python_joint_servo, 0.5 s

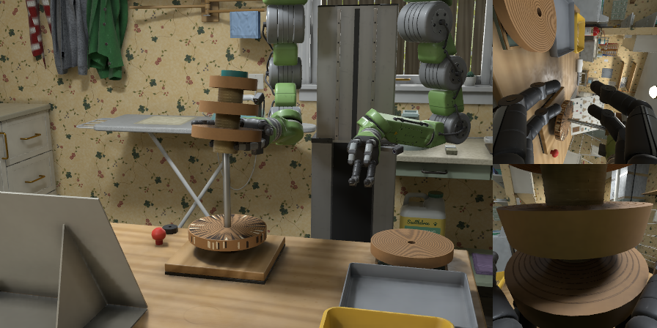R joints -11 -26 50 80 95 38 -30, 642 -218 1144, 94 -34 7, -34 -94 0, 126, tips 18 -99 131, 18 103 128, -18 33 150, -18 -31 150. L joints -44 -31 5 130 111 57 40, 448 53 1031, 96 -9 -27, 27 -3 96, 38, tips 18 28 146, 18 -27 146, -18 -27 146, -18 27 146. Torso joints 790. Base. Camera 1856 139 1391, -94 -25 -24, -25 97 -2
right.servo_j([-0.196, -0.453, 0.870, 1.404, 1.665, 0.656, -0.522])
right.gripper.move(0.126)
right.move_thumb(0.018, -0.099, 0.131)
right.move_index(0.018, 0.103, 0.128)
right.move_middle(-0.018, 0.033, 0.150)
right.move_ring(-0.018, -0.031, 0.150)
left.servo_j([-0.772, -0.539, 0.079, 2.264, 1.934, 0.987, 0.696])
left.gripper.move(0.038)
left.move_thumb(0.018, 0.028, 0.146)
left.move_index(0.018, -0.027, 0.146)
left.move_middle(-0.018, -0.027, 0.146)
left.move_ring(-0.018, 0.027, 0.146)
torso.move(0.790)
base.move(0.000, 0.000, 0.000)

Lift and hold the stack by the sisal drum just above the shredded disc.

right.servo_j([-0.196, -0.454, 0.879, 1.417, 1.656, 0.652, -0.524])
right.move_middle(-0.018, 0.022, 0.149)
right.move_ring(-0.018, -0.020, 0.148)
left.servo_j([-0.772, -0.540, 0.079, 2.265, 1.932, 0.987, 0.697])
left.move_thumb(0.018, 0.028, 0.147)
